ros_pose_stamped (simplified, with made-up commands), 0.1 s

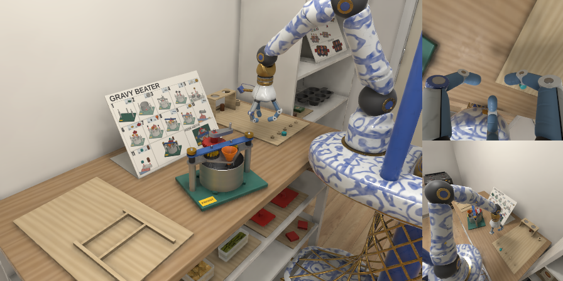R 426 102 994, 0 0 -100, -14 -99 0, 45, tips 0 -30 132, 27 15 132, -26 15 132. Base. Camera -197 1098 1526, 59 -66 -47, -75 -67 0
pose: {position: {x: 0.4258, y: 0.1023, z: 0.9938}, orientation: {x: 0.998, y: -0.070, z: 0.002, w: 0.001}}
gripper: {position: 0.0448}
thumb: {thumb_x: 0.0000, thumb_y: -0.0303, thumb_z: 0.1322}
index: {index_x: 0.0265, index_y: 0.0152, index_z: 0.1325}
middle: {middle_x: -0.0263, middle_y: 0.0150, middle_z: 0.1325}
base: {forward: 0.0000, left: 0.0000, turn_left: 0.000}

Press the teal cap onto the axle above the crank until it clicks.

pose: {position: {x: 0.4143, y: 0.0564, z: 0.9726}, orientation: {x: 0.998, y: -0.062, z: 0.004, w: 0.005}}
thumb: {thumb_x: 0.0000, thumb_y: -0.0296, thumb_z: 0.1322}
index: {index_x: 0.0266, index_y: 0.0153, index_z: 0.1324}
middle: {middle_x: -0.0264, middle_y: 0.0150, middle_z: 0.1324}
